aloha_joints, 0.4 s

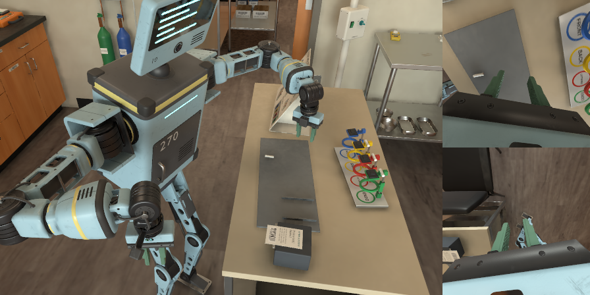R joints 112 84 -92 125 95 -96 -85, 334 -403 205, 0 -2 -100, -80 -59 1, 29. L joints 107 73 -102 109 86 -85 -57, 412 421 129, 0 6 -100, 100 -5 0, 50. Torso joints 498. Base. Camera 791 -777 992, -44 66 -60, 84 55 -1
[1.874, 1.276, -1.778, 1.900, 1.506, -1.477, -0.994, 0.45, 1.947, 1.464, -1.598, 2.183, 1.650, -1.681, -1.485, 0.26, 0.498, 0.000, 0.000, 0.000]

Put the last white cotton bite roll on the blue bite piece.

[1.756, 1.404, -1.801, 2.225, 1.410, -1.378, -0.477, 0.45, 1.946, 1.463, -1.599, 2.183, 1.650, -1.681, -1.485, 0.26, 0.498, 0.000, 0.000, 0.000]
